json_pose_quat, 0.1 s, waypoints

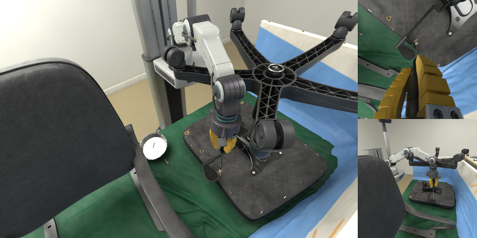R 612 -204 1008, 7 -3 -100, 59 81 2, 16. Camera 837 -494 1549, -59 33 -74, 56 82 -9
{"arm": {"position": [0.612, -0.204, 1.008], "rotation": [0.038, 0.308, 0.950, -0.002], "gripper": 0.016}}

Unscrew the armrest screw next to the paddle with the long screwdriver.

{"arm": {"position": [0.613, -0.205, 1.004], "rotation": [0.039, 0.314, 0.949, 0.000], "gripper": 0.004}}
